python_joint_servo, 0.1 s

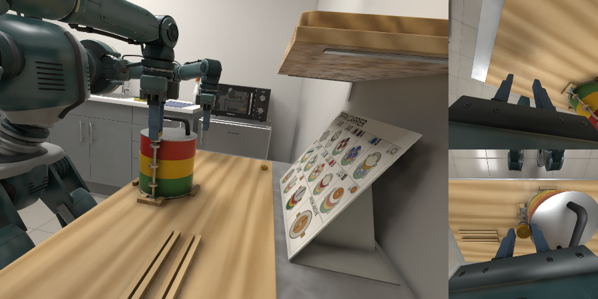R joints 108 30 -96 106 -74 89 -118, 411 -82 1004, 0 0 -100, -23 97 0, 34. L joints 94 63 -87 107 93 -96 -126, 435 302 963, 0 0 -100, 17 -99 0, 41. Torso joints 354. Base. Camera 650 -600 1127, -14 96 -26, 98 18 11
right.servo_j([1.883, 0.521, -1.672, 1.849, -1.296, 1.554, -2.062])
right.gripper.move(0.034)
left.servo_j([1.640, 1.101, -1.521, 1.876, 1.629, -1.670, -2.192])
left.gripper.move(0.041)
torso.move(0.354)
base.move(0.000, 0.000, 0.000)

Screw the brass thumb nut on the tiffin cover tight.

right.servo_j([1.884, 0.521, -1.672, 1.850, -1.296, 1.555, -2.061])
right.gripper.move(0.014)
